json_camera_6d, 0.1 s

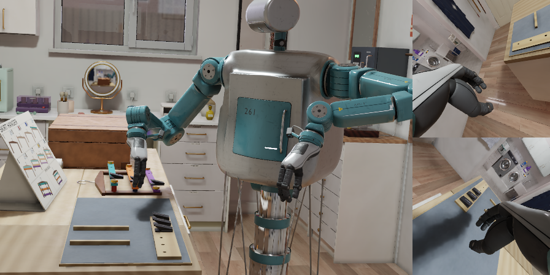R -220 139 1804, -15 98 13, 18 16 -97, 35, tips 15 22 124, 24 72 125, 6 72 125. L 217 147 1454, -5 99 15, 59 -9 81, 34, tips 15 -22 124, 23 -72 125, 7 -72 125. Base. Camera 530, 5 -99 -15
{"right": {"position": [-0.220, 0.139, 1.804], "rotation": [0.973, 0.123, 0.196, 0.176, 0.161, -0.971], "gripper": 0.035, "thumb": [0.015, 0.022, 0.124], "index": [0.024, 0.072, 0.125], "middle": [0.006, 0.072, 0.125]}, "left": {"position": [0.217, 0.147, 1.454], "rotation": [-0.809, -0.125, 0.574, 0.586, -0.089, 0.805], "gripper": 0.034, "thumb": [0.015, -0.022, 0.124], "index": [0.023, -0.072, 0.125], "middle": [0.007, -0.072, 0.125]}, "base": [0.000, 0.000, 0.000]}

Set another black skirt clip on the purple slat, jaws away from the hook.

{"right": {"position": [-0.198, 0.148, 1.753], "rotation": [0.969, 0.146, 0.199, 0.176, 0.155, -0.972], "gripper": 0.035, "thumb": [0.015, 0.022, 0.125], "index": [0.024, 0.072, 0.125], "middle": [0.007, 0.071, 0.125]}, "left": {"position": [0.217, 0.147, 1.454], "rotation": [-0.809, -0.126, 0.574, 0.586, -0.090, 0.805], "gripper": 0.034, "thumb": [0.015, -0.022, 0.124], "index": [0.023, -0.072, 0.125], "middle": [0.007, -0.072, 0.125]}, "base": [0.000, 0.000, 0.000]}
